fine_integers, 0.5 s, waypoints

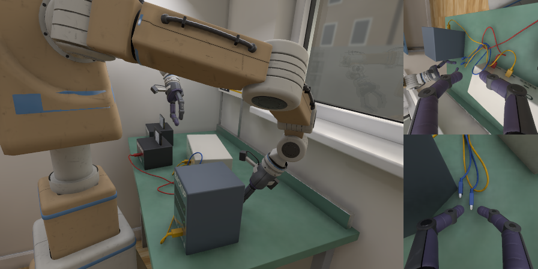R 386 -297 46, -19 46 -87, 93 37 0, 21, tips 0 -19 146, 0 19 147. L 357 7 225, -21 -66 -72, 8 73 -68, 27, tips 0 23 146, 0 -21 146. Base. Camera -62 -682 446, 58 75 -33, 80 -60 4
38582,-29710,4575,-14995,-22202,-4027,2114,0,-1913,14581,0,1862,14653,35732,667,22472,-2291,-27597,10766,2728,0,2250,14627,0,-2138,14615,0,0,0

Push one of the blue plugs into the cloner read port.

38173,-28058,1542,-14973,-22185,-4011,2063,0,-1866,14600,0,1845,14663,35735,659,22469,-2294,-27597,10766,2698,0,2181,14552,0,-2073,14618,5,-2,7
